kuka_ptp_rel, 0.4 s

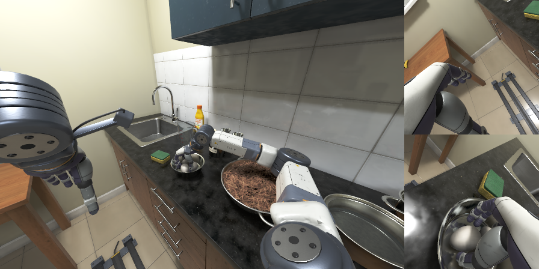R joints 56 75 -48 104 -103 64 -169, 553 -394 891, 0 0 -100, 97 26 0, 54, tips 15 12 125, 24 81 125, 6 81 126, -10 40 66, -21 39 60. L joints 127 14 -91 107 -90 89 -87, 449 -47 1080, 0 0 -100, -100 0 0, 96, tips 15 12 123, 21 -106 124, 4 -106 125, -13 -107 122, -28 -104 102. Torso joints 573. Base. Head -46 25. Camera 114 -66 1318, 63 -65 -42, -72 -70 0

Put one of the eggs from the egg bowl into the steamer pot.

R: PTP_REL {A1 -0.09, A2 0.15, A3 -0.01, A4 0.46, A5 -0.11, A6 -0.03, A7 0.39}
R: GRIP(26.4)
R: SET_thumb({thumb_x 0.1, thumb_y 7.4, thumb_z -1.0})
R: SET_index({index_x -0.4, index_y -0.5, index_z 0.7})
R: SET_middle({middle_x 0.0, middle_y -2.3, middle_z -0.8})
R: SET_ring({ring_x 0.0, ring_y 0.8, ring_z -2.0})
R: SET_little({little_x 0.0, little_y 0.0, little_z -1.7})
